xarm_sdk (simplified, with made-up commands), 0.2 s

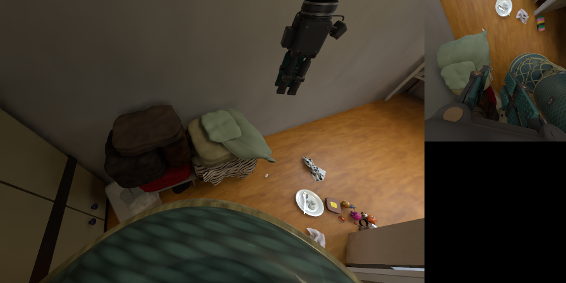R 560 -88 950, -1 0 -100, -100 -9 1, 34. Base. Head 15 50. Camera 125 19 1158, 62 17 -77, 26 -97 0
arm.set_servo_cartesian([560.1, -87.6, 950.3, 179.7, -0.2, -85.1])
arm.set_gripper_position(258)
base.move(0.0, 0.0, 0.0)
head.move(15.0, 49.9)

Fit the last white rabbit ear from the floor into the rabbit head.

arm.set_servo_cartesian([619.5, -127.7, 934.1, 180.0, -0.7, -76.3])
base.move(-0.2, 0.0, 0.0)
head.move(15.1, 49.9)
